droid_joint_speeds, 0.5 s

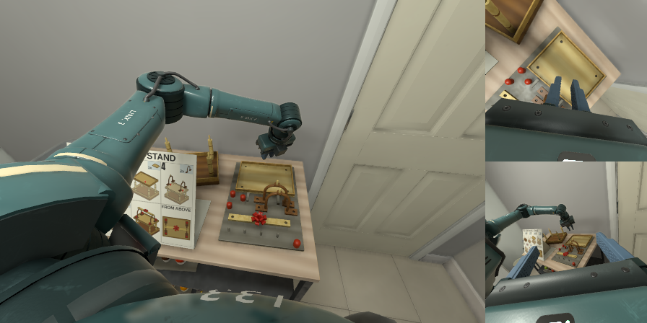R joints 1 27 37 133 -70 83 -26, 343 -233 1201, 45 89 -7, 88 -45 -12, 110. L joints 95 35 -109 84 -109 80 110, 581 266 999, 26 34 -90, 84 -54 4, 20. Torso joints 473. Base. Head 34 40. Camera 99 48 1410, 63 43 -65, 56 -83 0

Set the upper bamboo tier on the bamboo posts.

[0.00, 0.00, 0.00, 0.00, 0.00, 0.00, 0.00, 0.00, -0.21, -0.38, -0.03, -0.36, -0.14, -0.35, -0.52, 0.82, 0.000, 0.000, 0.000, 0.000, 0.00, 0.00]
